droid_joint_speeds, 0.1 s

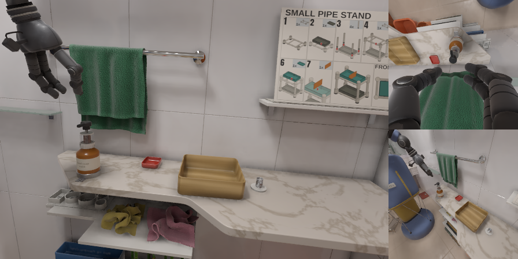R joints 136 13 -86 130 -62 18 66, 441 200 288, 28 32 -91, -89 45 -11, 50, tips 0 -37 177, 15 35 178, -15 35 178. Torso joints 447. Camera 702 -460 345, 17 95 -25, 98 -16 7

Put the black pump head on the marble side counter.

[-0.08, -0.17, -0.12, -0.26, -0.06, 0.25, -0.23, 0.74, 0.000, 0.011, 0.000, 0.000, -0.017, 0.000, 0.000, -0.017, 0.000, 0.000]
